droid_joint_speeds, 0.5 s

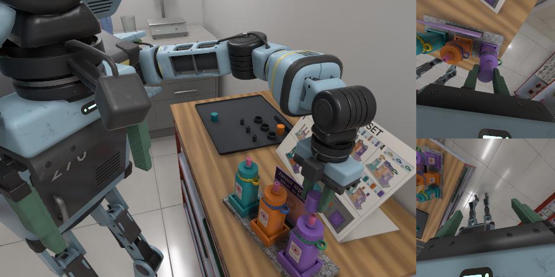R joints 131 36 -73 101 -63 115 -107, 396 -175 458, 0 0 -100, 0 -100 0, 110. L joints 117 20 -98 66 101 -89 104, 592 135 242, 0 -1 -100, 85 -53 1, 31. Torso joints 476. Base. Camera 587 -290 658, -40 71 -57, 88 48 -2

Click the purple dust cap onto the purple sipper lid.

[0.00, 0.00, 0.00, 0.00, 0.00, 0.00, 0.00, 0.00, -0.01, -0.08, 0.01, -0.09, -0.01, 0.00, 0.01, 1.00, 0.000, 0.000, 0.000, 0.000]
